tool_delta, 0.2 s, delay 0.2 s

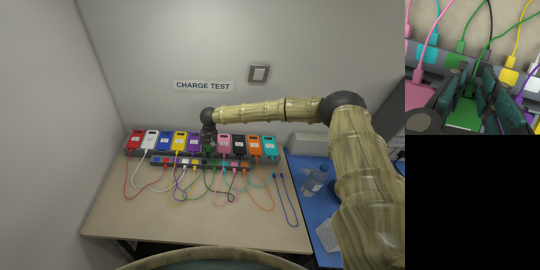R 30 788 651, 0 99 -13, -100 1 7, 24. Base. Camera 1676, 0 70 71, 100 0 0

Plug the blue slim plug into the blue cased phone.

R512460454500500500518 B500500500
